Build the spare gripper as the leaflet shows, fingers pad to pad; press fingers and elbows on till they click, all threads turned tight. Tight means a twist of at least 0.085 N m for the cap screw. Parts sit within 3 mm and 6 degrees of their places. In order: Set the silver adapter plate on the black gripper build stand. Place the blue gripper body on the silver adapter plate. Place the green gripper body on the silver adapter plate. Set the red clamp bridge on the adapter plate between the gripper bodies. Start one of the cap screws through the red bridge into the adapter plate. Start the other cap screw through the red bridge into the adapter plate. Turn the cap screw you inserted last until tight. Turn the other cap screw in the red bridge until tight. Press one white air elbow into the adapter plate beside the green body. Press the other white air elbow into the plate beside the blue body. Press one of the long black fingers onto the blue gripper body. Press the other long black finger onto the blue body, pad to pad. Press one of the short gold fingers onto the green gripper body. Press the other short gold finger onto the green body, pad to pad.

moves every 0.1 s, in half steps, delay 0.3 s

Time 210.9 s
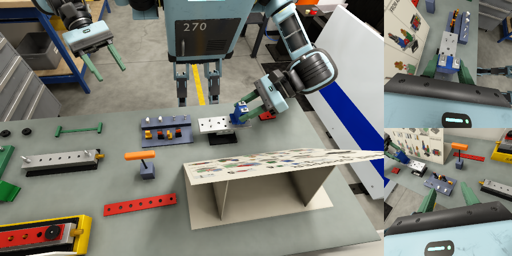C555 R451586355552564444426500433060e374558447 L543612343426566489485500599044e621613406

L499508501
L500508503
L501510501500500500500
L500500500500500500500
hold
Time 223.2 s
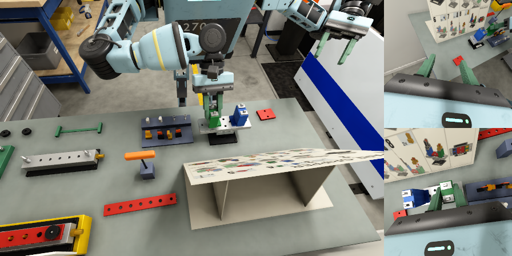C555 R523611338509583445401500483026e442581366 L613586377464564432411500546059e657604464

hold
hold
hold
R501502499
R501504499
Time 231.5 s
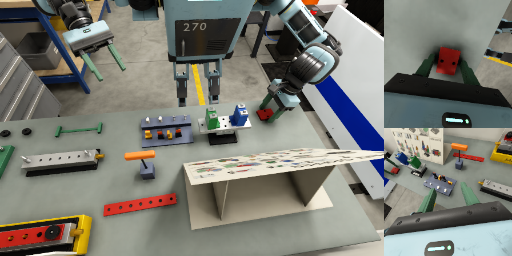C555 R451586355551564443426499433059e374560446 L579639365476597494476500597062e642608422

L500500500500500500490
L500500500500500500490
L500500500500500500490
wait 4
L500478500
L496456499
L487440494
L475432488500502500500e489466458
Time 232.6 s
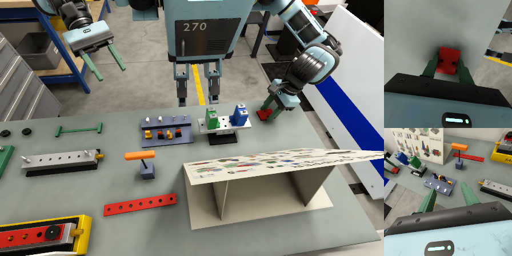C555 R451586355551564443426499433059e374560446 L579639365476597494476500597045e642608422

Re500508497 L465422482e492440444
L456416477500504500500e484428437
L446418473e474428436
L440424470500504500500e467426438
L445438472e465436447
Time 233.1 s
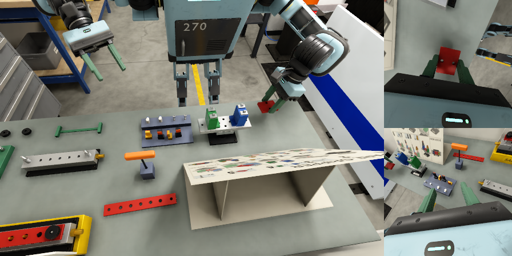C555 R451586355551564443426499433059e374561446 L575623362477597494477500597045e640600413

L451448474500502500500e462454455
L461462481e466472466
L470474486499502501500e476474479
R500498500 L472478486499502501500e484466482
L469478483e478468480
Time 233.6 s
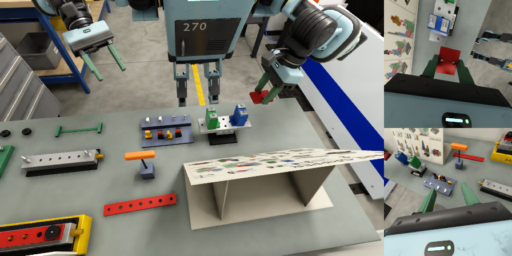C555 R451586355551564443426499433059e374561446 L560605355477597495480500598045e631582398

L452472475500502500500
L438464468500504500500
L427478464500506500500
L427494464
L440514470497504500500
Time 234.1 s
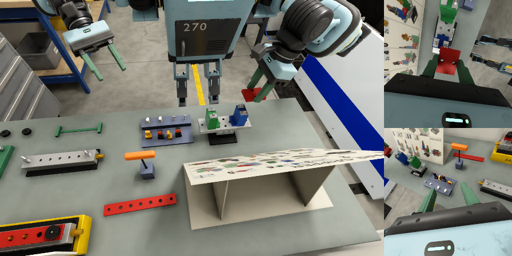C555 R451586355551564443426499433059e374561446 L551598351476597496482500598045e623575391

L459526479
L480530490
L494524497500500500500
L500514500
hold
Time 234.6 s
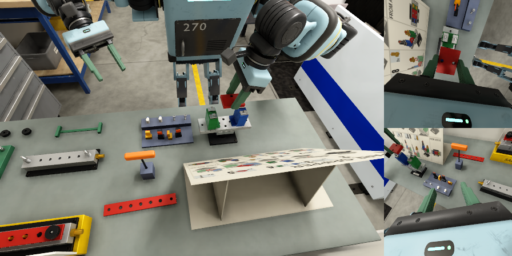C555 R451586355551564443426499433059e374561446 L534598343476597496486500599045e607572384

hold
hold
hold
L500522500
L500546500
L501558499
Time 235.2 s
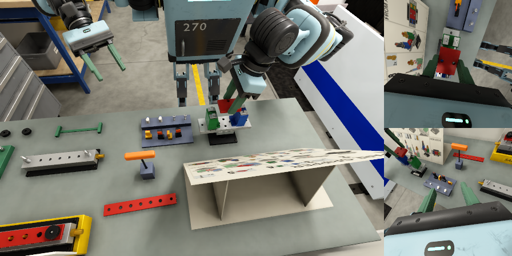C555 R451586355551564443426499433059e374561446 L533601342476597496486500599045e607574384

L503554500
L501542501
L500528500
L500512500
L500504500
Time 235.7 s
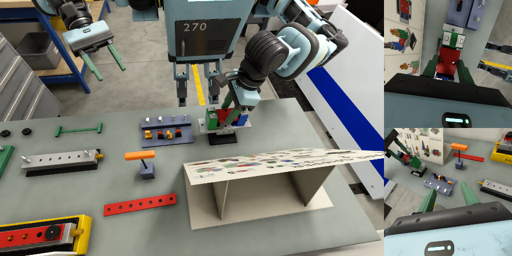C555 R451586355551564443426499433059e374561446 L533613342476597497486500599045e608580385

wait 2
L500502500
L500506500
L500510500
L500510500
L500508500
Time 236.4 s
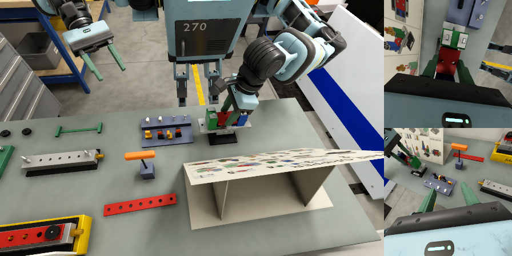C555 R451586355551564443426499433059e374561446 L533616342476597496486500599045e608582386

L500508500
L500510500
L500510500
L500512500
L500500500
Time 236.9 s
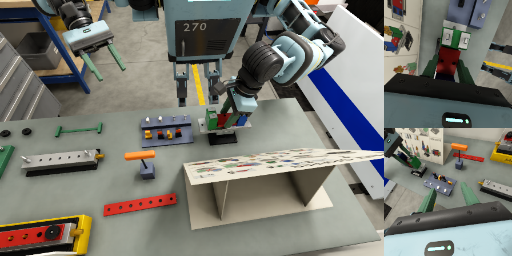C555 R451586355551564443426499433059e374561446 L533619342476597496486500599045e609583386

hold
hold
hold
hold
hold
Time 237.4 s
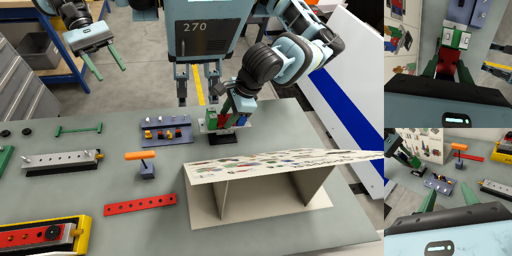C555 R451586355551564443426499433059e374561446 L533619342476597497486500599045e609583386

L499500499500498500500
L497500500500496500500
hold
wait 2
L500500500500500500513
hold
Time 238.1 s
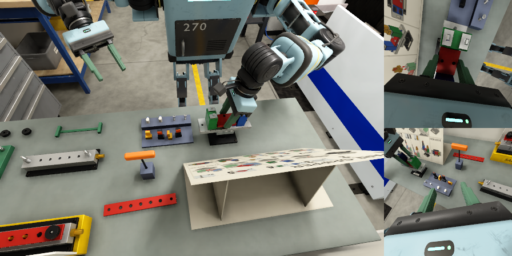C555 R451586355551564443426499433059e374561446 L533619342476597496484500599045e608583386

hold
hold
R508506500503494503465 L500488500
R524518500509486508500 L500468500
R541532499516476518500 L501450499501498501500
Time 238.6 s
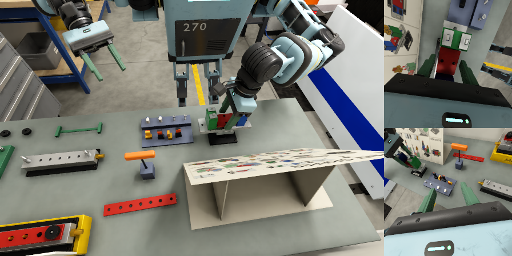C555 R451586355551564443426499433059e374561446 L533619342476597496484500599058e608584386

R558548499521464527500 L504440501
R572558498524454533500 L513442506500496503500
R581564497525448538500 L527446511499490507500
R583566497522446544500e583542337 L548458522498484511500
R582564496517446547500 L568468532497476516500
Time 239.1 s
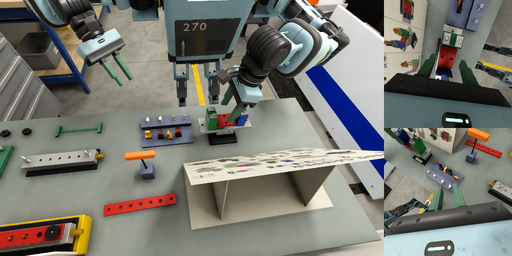C555 R461594355551578464443499418024e376566430 L533608342475597496483500599058e608579385

R576558496511448548500 L580476540495472517500
R568554497506452544500 L586478542494472519500
R556546494503460538500 L586482542494470519500
R545536495500468530500 L587484541492470517500
R534526495498476523500 L587484541490470518500
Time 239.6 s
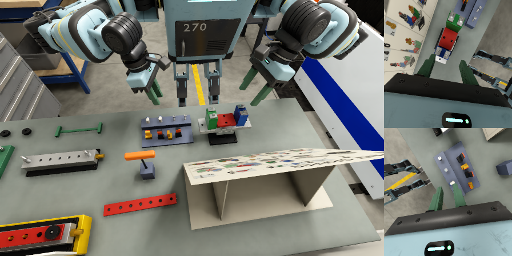C555 R482611354523597497489500401024e398576389 L550598350465593486464500593058e626578393

R522518496498484514500 L588482540490470518500
R513510498498490509500 L588482540490470518500
L591482539488470516500
L591482539487470515500
L593482538485470513500
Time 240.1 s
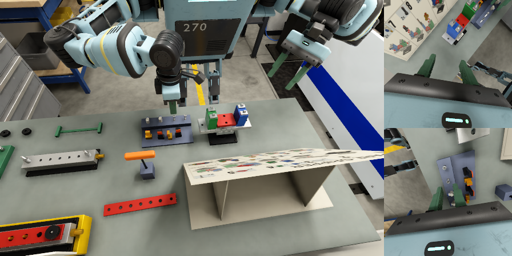C555 R492619352501600500513500401024e418578375 L574593360457584467439500579058e651582418

L593482538485470513500
L591482537485472511500
L581482533486474509500
L568486526488478508500
L552490520490484505500
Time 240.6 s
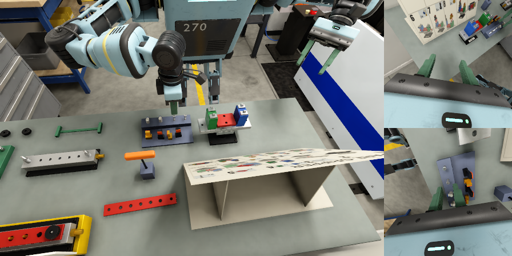C555 R492619352500600500514500401024e419578374 L598589371459572445419499559058e665572457

L536494514493490502500
L520496507496494502500
hold
hold
hold
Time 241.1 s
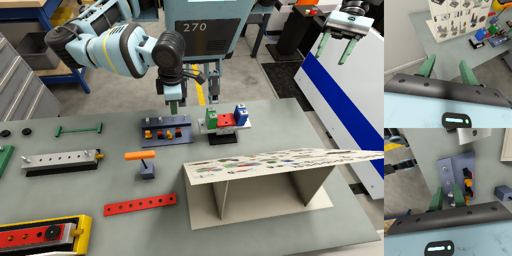C555 R492619352500600500514500401024e419578374 L612586377464565433412500547058e662553484

R500516500
R500532500
R499542501
R499538499501502499500
R500532500
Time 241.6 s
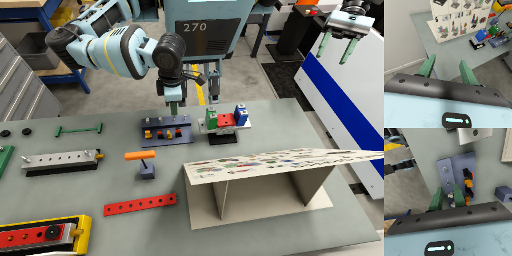C555 R492622352500600500514500401024e419578374 L613586377465564432411500546058e661552486

R500520500500500500500
R500510500
R500504500
hold
hold
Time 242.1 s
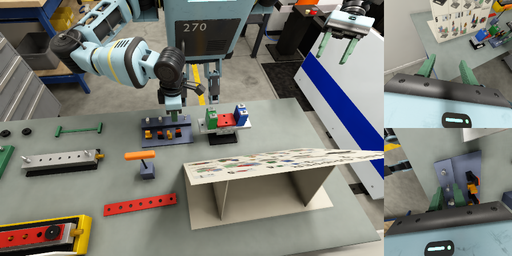C555 R492630352500600500513500401024e418583375 L612586377465565432411500546058e661553486

R500498500500500500476
hold
hold
hold
hold
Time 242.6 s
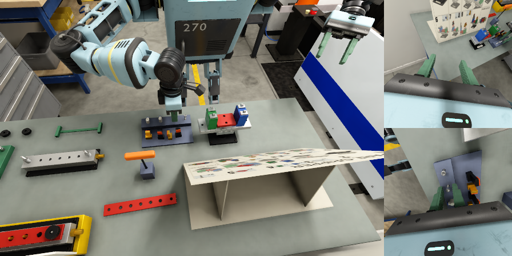C555 R492630352500600500513500401014e418583375 L612586377465565432411500546058e661553486

hold
R500490500
R500478500
R500468500
R501466501
R504460501500494500500
R509454505500486500500
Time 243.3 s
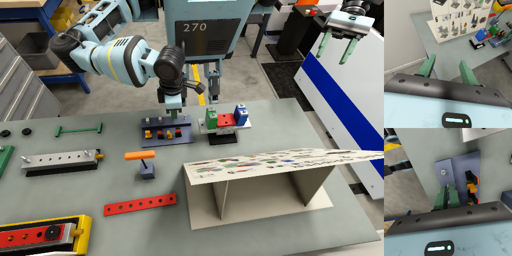C555 R492627352500600500513500401009e418582375 L612586377464565432411500546058e661553486

R522444514500466500500e516464488
R532436521500448500500e525442485 Le501508499
R541432521500436500500e536438481
R545438519503432500500e536436484
R540450512503438500500e536450487
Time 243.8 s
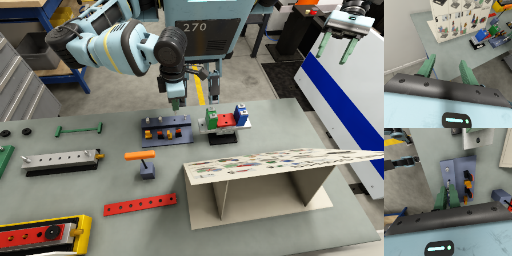C555 R494616354500600500526500403009e420576373 L612586377465565432411500546058e661552486

R534462504500446500500e533468490
R525478499500460500500e525476493 L500500500
R521486498500470500500e513470498
R518490495499474499500e515478498
R521486495499470499500
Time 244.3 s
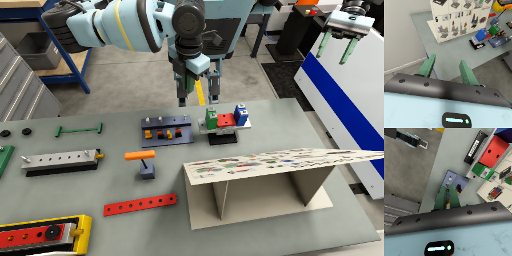C555 R504601358499600500574501433009e430562369 L613586377465565432411500546058e662553485

R529484491500456500500
R538484488500444500500
R538486488500446500500
R531488490500456500500
R522490493500468500500e520480499
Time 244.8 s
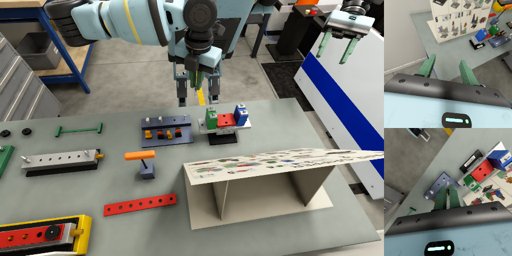C555 R511597357500600500592500460009e436557368 L612586377465565432411500546058e662553485

R517494494500474500500e511472502
R521496489500468500500e518480501
R530498482500458500500
R542506468500442500500
R550514456500430500500
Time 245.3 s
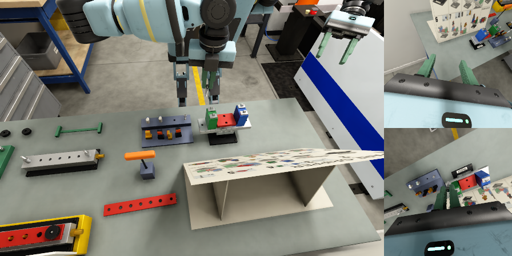C555 R518594354500600500600500498009e443553366 L613586377465565432411500546058e662554485

R551522449500430500500
R546528450500436500500
R533532460499450499500
R524532470499466499500
R512530484499482499500
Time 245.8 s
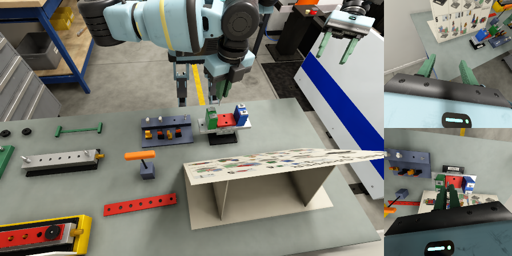C555 R529596345500600500587500550009e456555365 L613586377465565432411500546058e662553485

R504526496
R500516500
hold
hold
hold
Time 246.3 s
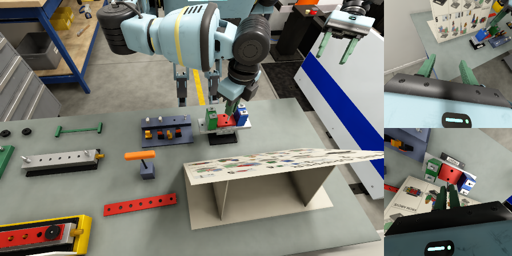C555 R535604338500600500570500572009e463560365 L613586377465565432411500546058e662554485

hold
R499502501501500501500
R497506503500500503500
R497510503
R500512503
R499512501
R500510500
